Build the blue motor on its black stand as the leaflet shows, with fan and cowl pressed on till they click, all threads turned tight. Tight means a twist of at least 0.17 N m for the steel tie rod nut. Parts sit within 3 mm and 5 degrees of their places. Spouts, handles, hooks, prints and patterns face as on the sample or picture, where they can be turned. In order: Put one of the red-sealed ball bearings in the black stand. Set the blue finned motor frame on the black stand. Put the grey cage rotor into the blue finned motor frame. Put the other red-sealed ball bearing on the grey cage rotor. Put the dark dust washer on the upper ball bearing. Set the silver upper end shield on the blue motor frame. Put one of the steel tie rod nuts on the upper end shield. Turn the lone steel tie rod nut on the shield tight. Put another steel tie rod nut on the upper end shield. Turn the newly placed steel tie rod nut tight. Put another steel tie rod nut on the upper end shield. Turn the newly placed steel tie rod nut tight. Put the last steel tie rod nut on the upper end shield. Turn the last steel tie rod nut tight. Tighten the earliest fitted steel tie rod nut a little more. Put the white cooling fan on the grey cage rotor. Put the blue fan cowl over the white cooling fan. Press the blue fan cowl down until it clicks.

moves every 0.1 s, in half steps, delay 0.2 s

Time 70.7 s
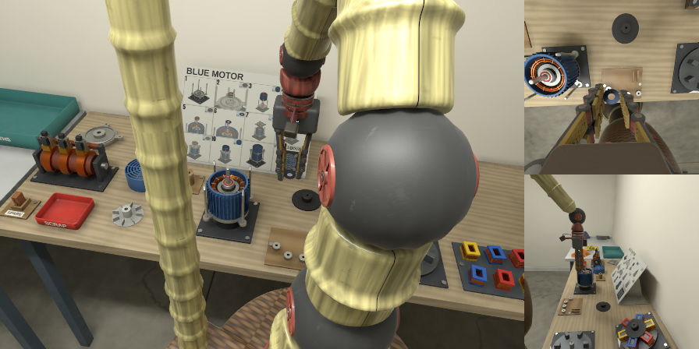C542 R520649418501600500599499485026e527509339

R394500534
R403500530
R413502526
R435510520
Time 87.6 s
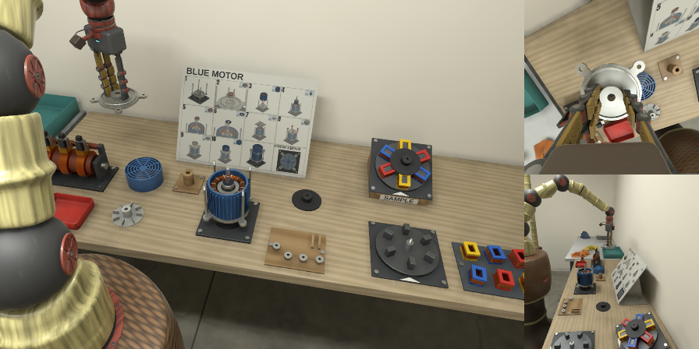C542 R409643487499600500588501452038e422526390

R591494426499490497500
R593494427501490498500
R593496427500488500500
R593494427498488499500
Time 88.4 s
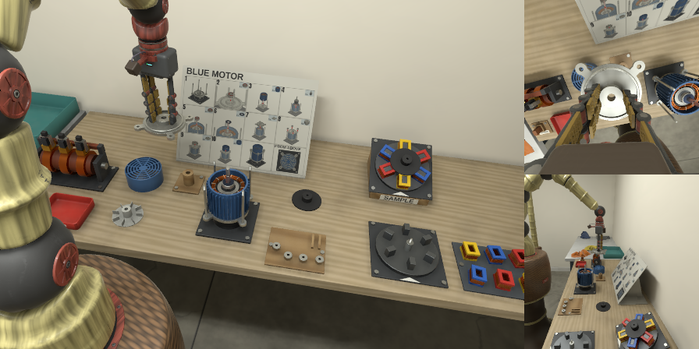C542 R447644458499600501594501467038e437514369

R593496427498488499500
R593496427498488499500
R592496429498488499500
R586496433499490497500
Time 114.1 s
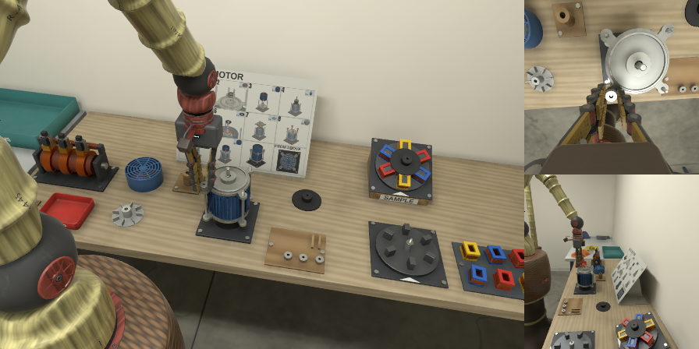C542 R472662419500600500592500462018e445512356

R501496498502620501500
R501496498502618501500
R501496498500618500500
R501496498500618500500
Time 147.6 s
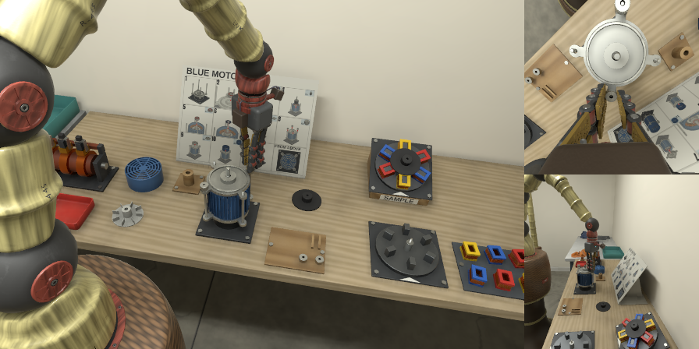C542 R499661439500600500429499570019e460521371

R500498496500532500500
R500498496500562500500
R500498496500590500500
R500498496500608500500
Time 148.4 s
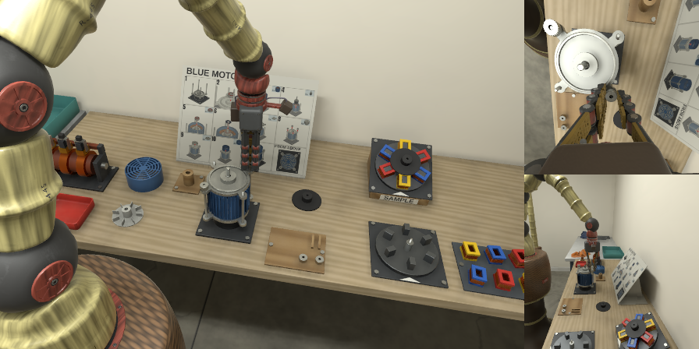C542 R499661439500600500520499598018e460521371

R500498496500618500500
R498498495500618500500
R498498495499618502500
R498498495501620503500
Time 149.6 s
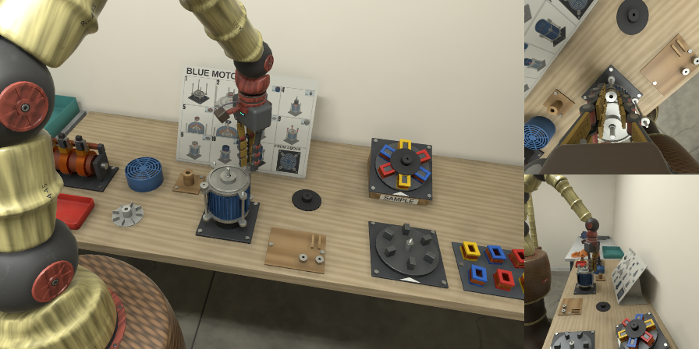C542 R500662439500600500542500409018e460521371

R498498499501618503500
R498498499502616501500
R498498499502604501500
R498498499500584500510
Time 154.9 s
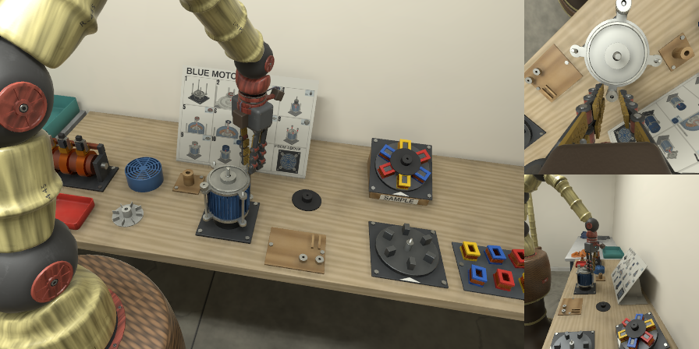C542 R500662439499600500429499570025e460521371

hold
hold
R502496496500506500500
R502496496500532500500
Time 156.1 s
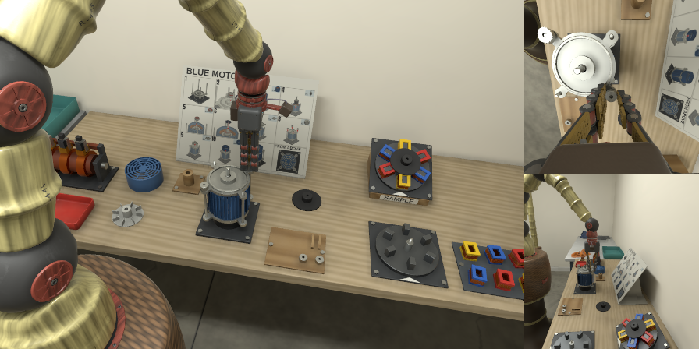C542 R499662439500600501531499595019e460521371

R501496494499620502500
R498496495499620502500
R498496495499620502500
R498496495499620502500
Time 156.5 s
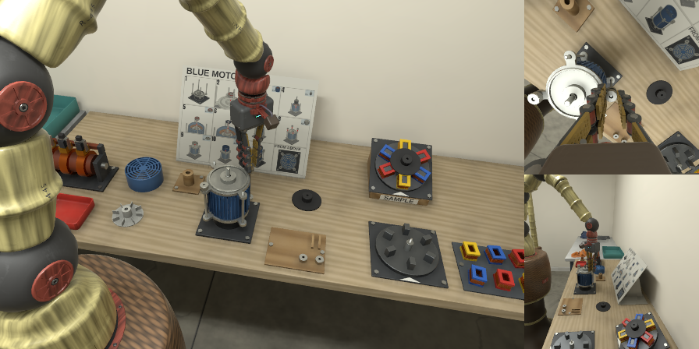C542 R500662439500600501591500541018e460521371

R498496495499620502500
R498496495499620502500
R498496495499620502500
R497496496499620502500
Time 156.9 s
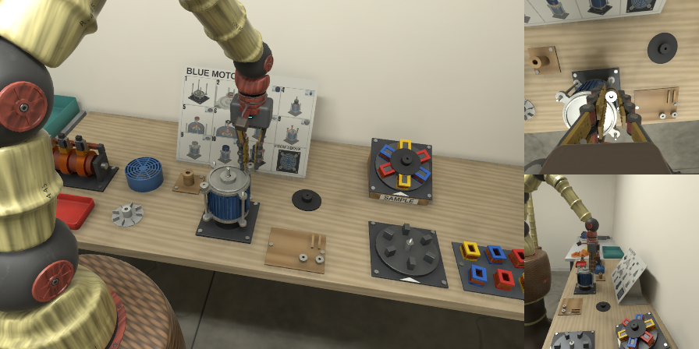C542 R500662439501600500592500460018e460521371

R497496496501620503500
R497496496502618501500
R499496497502618501500
R499496497500620500500
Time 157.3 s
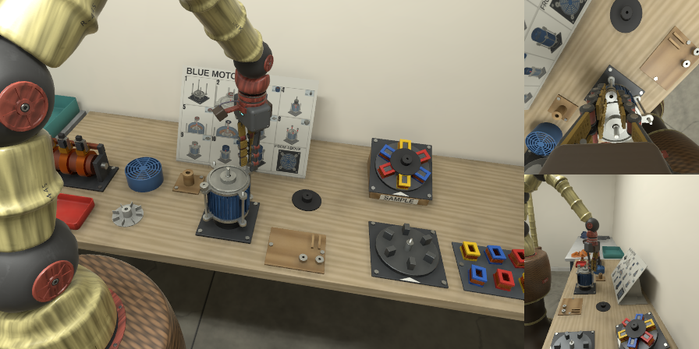C542 R500662439500600500532500405018e460521371

R499496497501618503500
R499496497502604501500
R499496497500584500510
R499496497500550500507
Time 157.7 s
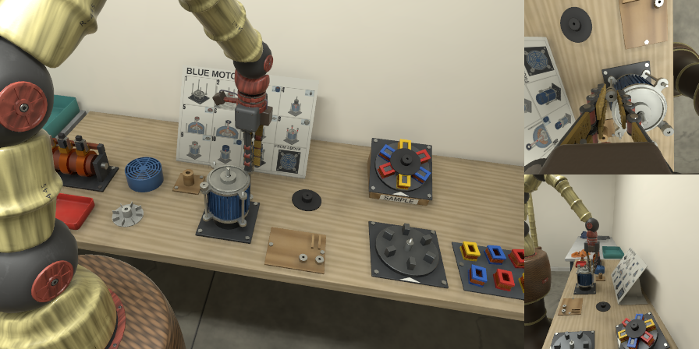C542 R500662439500600500453500412018e460521371

R499496497500520500500
hold
hold
hold
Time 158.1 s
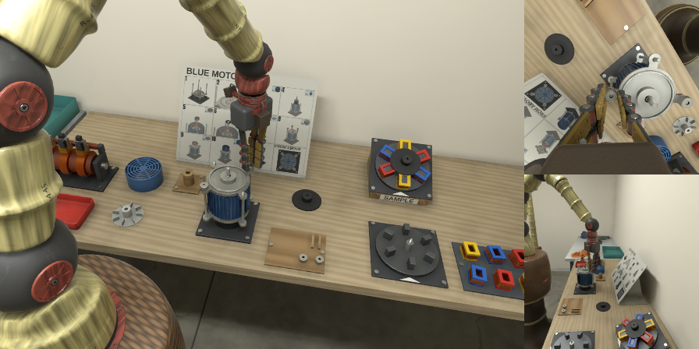C542 R499662439500600500428500430024e460521371

R501498498500494500500
R502498496500468500500
R502498496500438500500
R500496496500410500500
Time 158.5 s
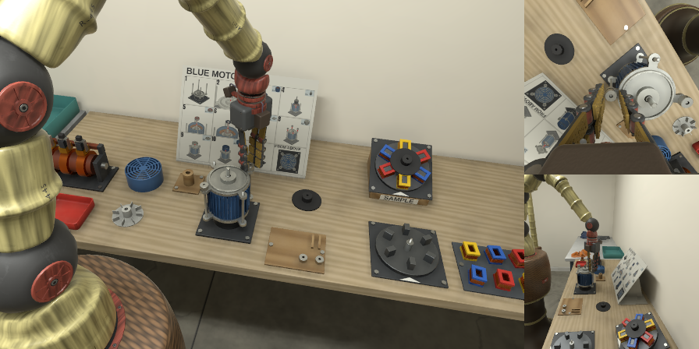C542 R499662439500600500431500428025e460522371

R499496497500392500500
R499496497500382500500
R501498498500382500500
R501498498500382500500
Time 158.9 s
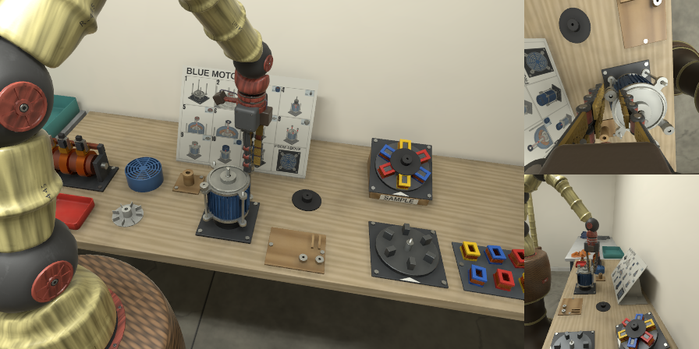C542 R499662439500600500489500401025e460521371

R501496498500382500500
R500496496500380500500
R500496496500380500500
R500498496500382500500
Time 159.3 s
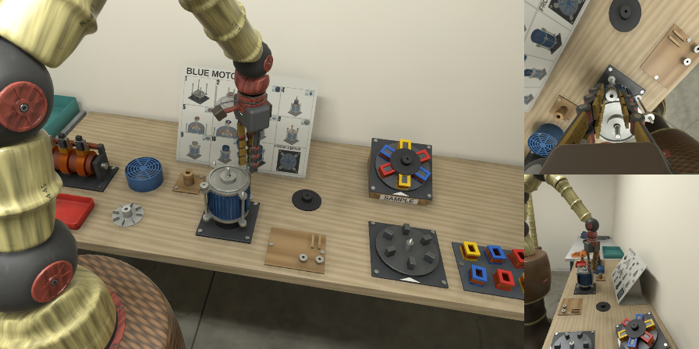C542 R499662439500600500566500425025e460521371

R501496498500382500500
R501498498500382500500
R501496498500382500500
R501498498500382500500
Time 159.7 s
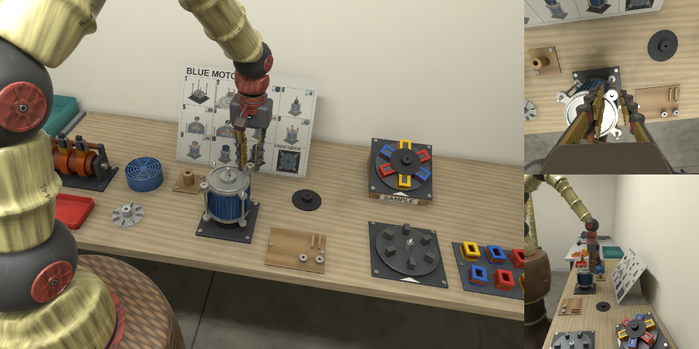C542 R499662439500600500599500488025e460521371

R501496498500380500500
R499498497500380500500
R499496497501382498500
R500496496501382498500
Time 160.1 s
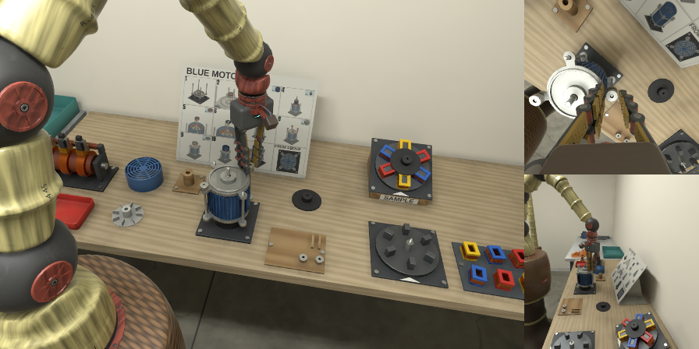C542 R499662439500600500568500573025e460522371

R502496496500382500500
R502498496500382500500
R501498498500384500500
R499496497500396500500
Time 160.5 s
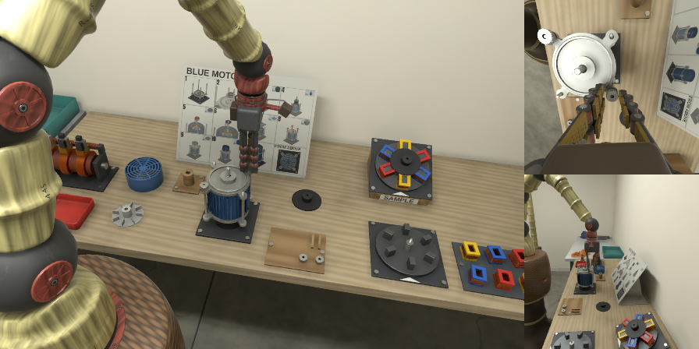C542 R499662439500600500492500600026e460522371

R499496497500416500500
R499496497500450500500
R499498497500480500500
hold
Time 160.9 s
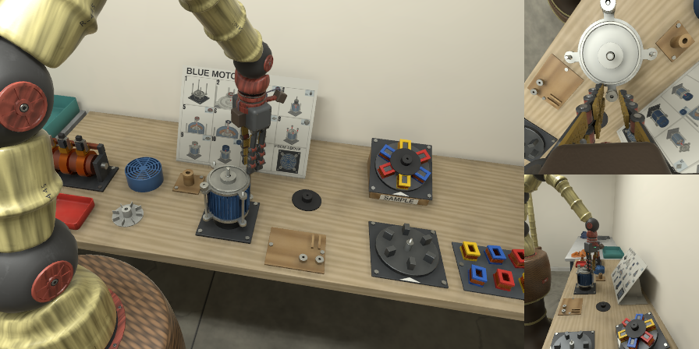C542 R499662439500600500432500573025e460522371

hold
R502496496502500501482
hold
hold
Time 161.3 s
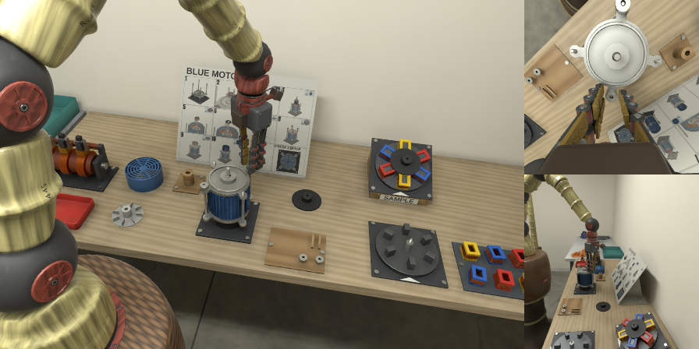C542 R499662439500600500429500570026e460522371

hold
hold
hold
hold
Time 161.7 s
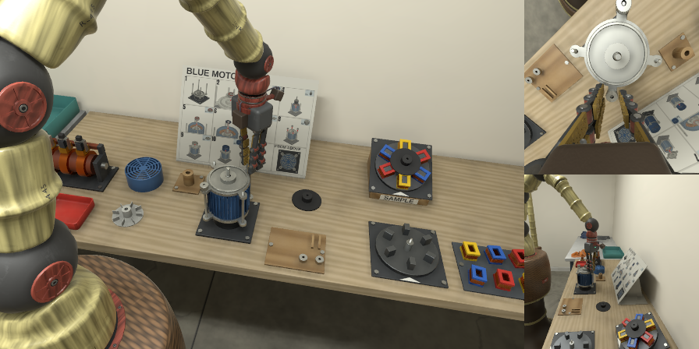C542 R499662439500600500429500570021e460521371

hold
hold
hold
R502496496500506500500
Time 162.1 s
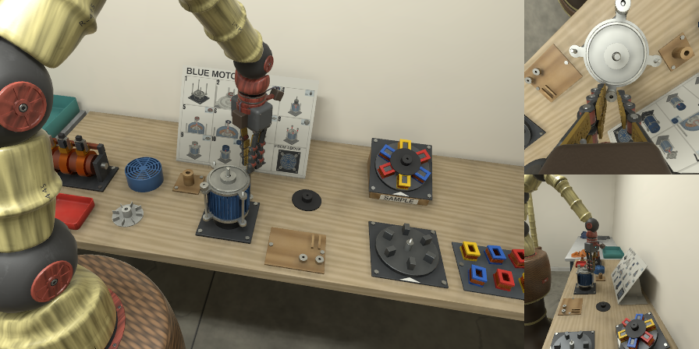C542 R499662439500600500429499570018e460521371

R502496496500530500500
R502496496500558500500
R502496496500586500500
R502496496500602500500
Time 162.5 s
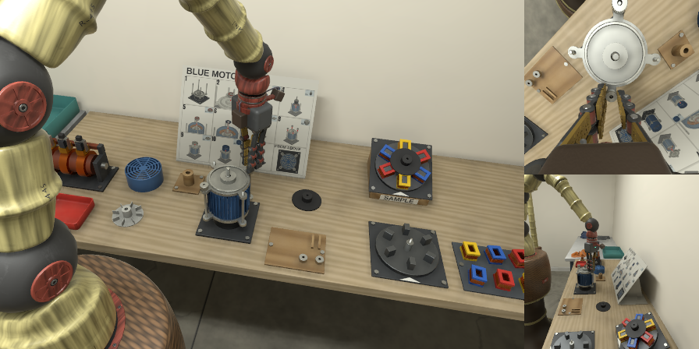C542 R499662439500600501439499579018e460521371

R502496496500610500500
R502496496500612500500
R500496496500614500500
R501496494499614502500
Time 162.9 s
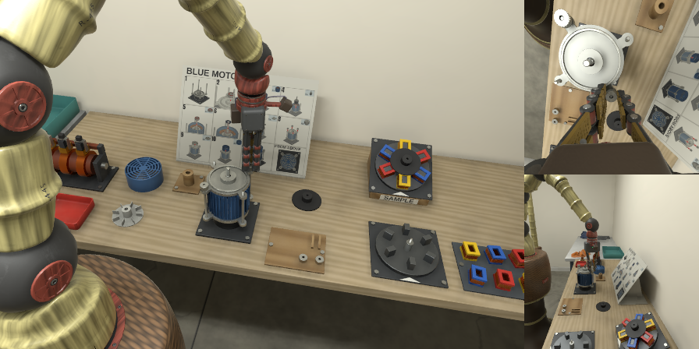C542 R499662439500600500504499600018e460521371

R501496494499612502500
R501496494500612500500
R501496494500612500500
R500496496499612502500
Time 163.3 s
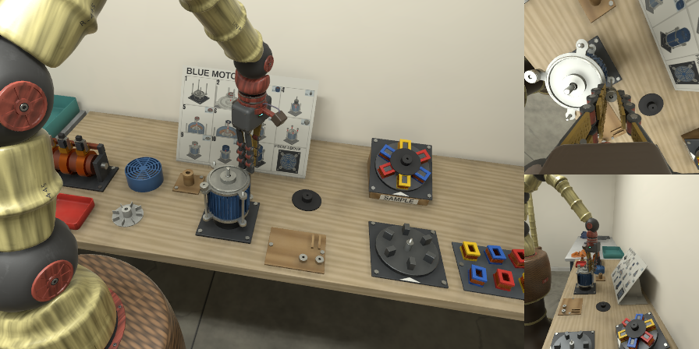C542 R499662439500600501573500568018e460521371

R498496495499612502500
R498496495499612502500
R498496495499614502500
R498496495499614502500
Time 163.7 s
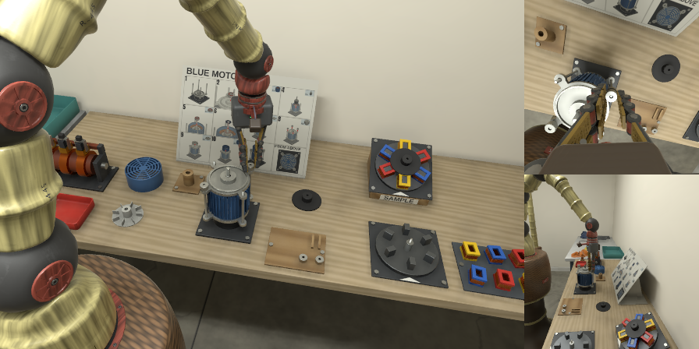C542 R500662439500600500600500497018e460521371

R498496495499612502500
R498496495501612503500
R497496496501612503500
R497496496502612501500
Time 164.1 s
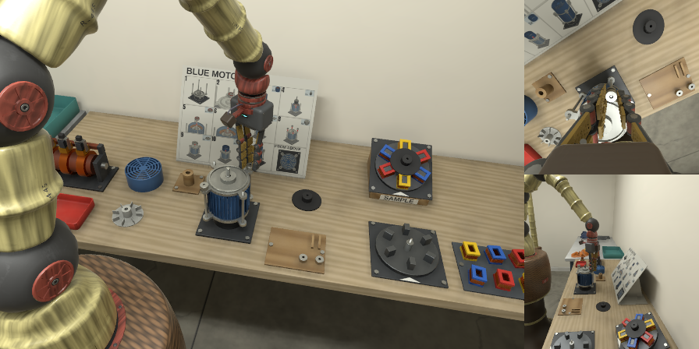C542 R500662439501600500569500427018e460521371

R497496496502612501500
R499496497502610501500
R499496497501600503500
R499496497501584503500
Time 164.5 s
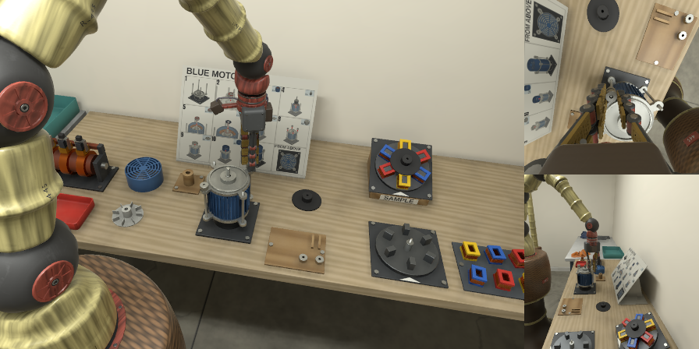C542 R500662439501600500498500400018e460521371

R499496497502568501500
R499496497500556500500
R499496497500550500500
R499496497500548500500
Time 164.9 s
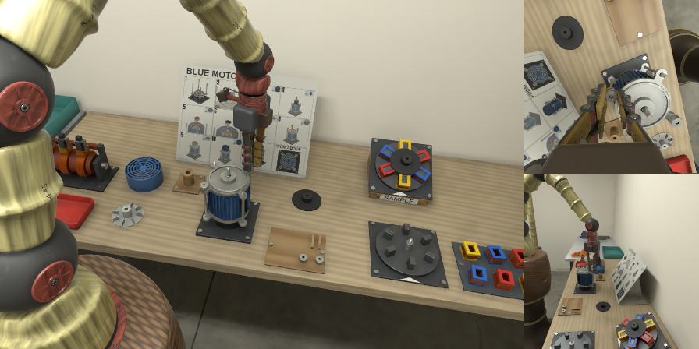C542 R500662439500600500444500417018e460522371

R499496497500550500500
R499496497500546500500
R499496497502530501500
R501496498502514501500
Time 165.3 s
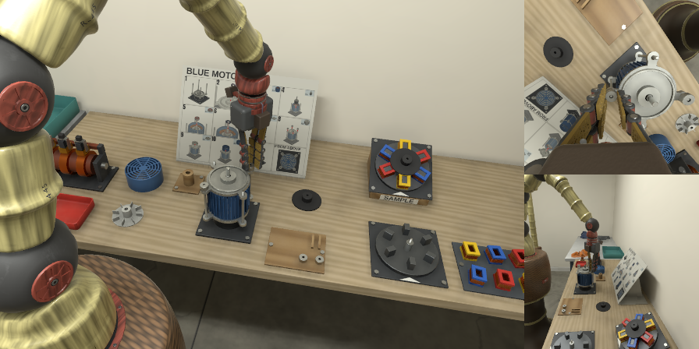C542 R499662439500600500420500440018e460522371

hold
hold
R499496497501500498510
R499496497501500498509
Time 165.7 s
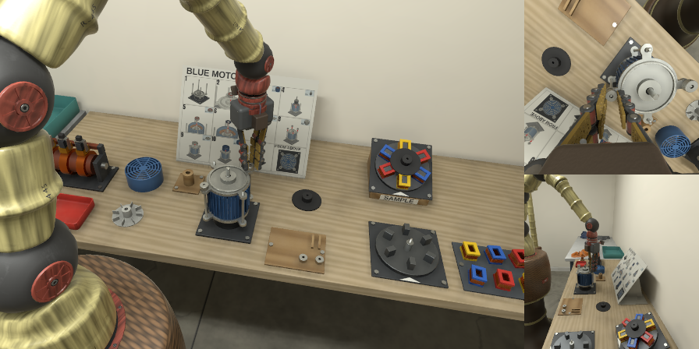C542 R499662439499600500415500448018e460522371

hold
hold
hold
R502498496
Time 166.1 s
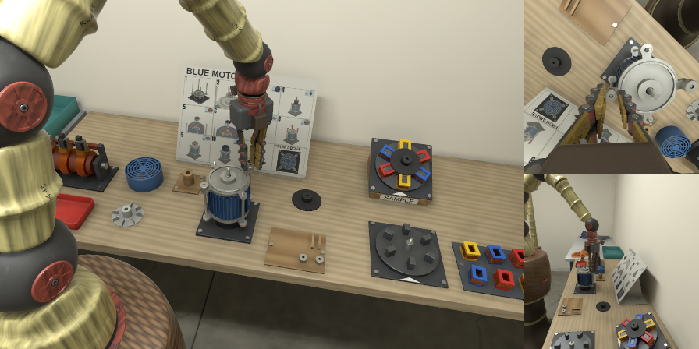C542 R499662439500600500415500448027e460521371

R502496496
R502488496500498500500
R499474497500492500505
R499452497500474500500
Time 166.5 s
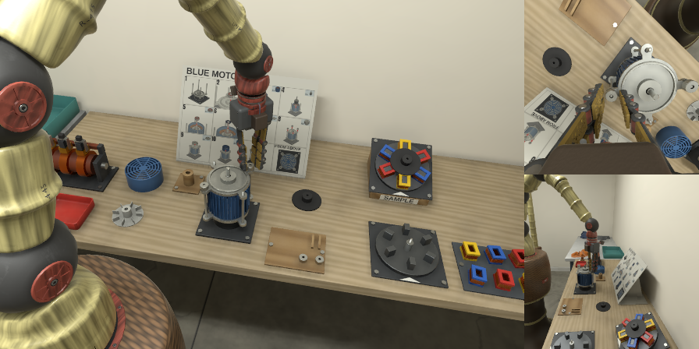C542 R500661439500600500415500448027e460521371

R504436493500452500500
R518426475500428500500
R532430456500410500500
R550452436500400500500
